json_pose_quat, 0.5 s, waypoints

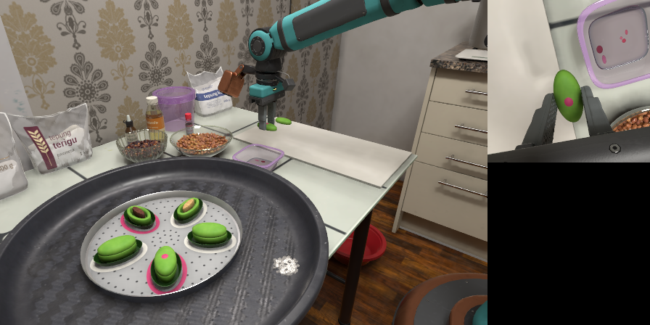R 744 -149 96, 0 -1 -100, 17 99 -1, 31. Camera 343 678 449, 45 -76 -46, -87 -50 -2
{"arm": {"position": [0.744, -0.149, 0.096], "rotation": [0.001, 0.083, 0.997, -0.004], "gripper": 0.031}}

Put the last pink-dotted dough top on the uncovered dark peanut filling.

{"arm": {"position": [0.770, -0.014, 0.096], "rotation": [-0.002, 0.078, 0.997, 0.001], "gripper": 0.028}}
